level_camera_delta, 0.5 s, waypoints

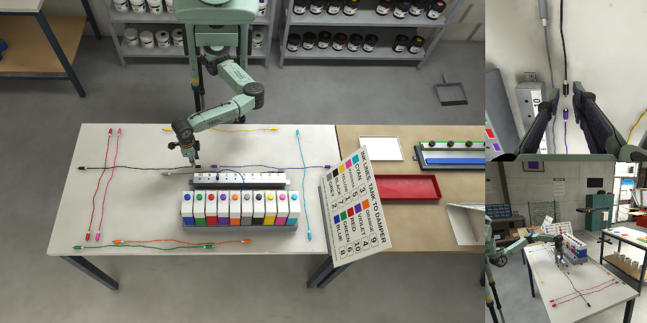R -185 1367 810, 8 100 1, -3 0 100, 24. Base. Camera 1434, 2 86 51, 100 -3 0

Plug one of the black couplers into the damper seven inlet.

R497546498500500500500 B500500500
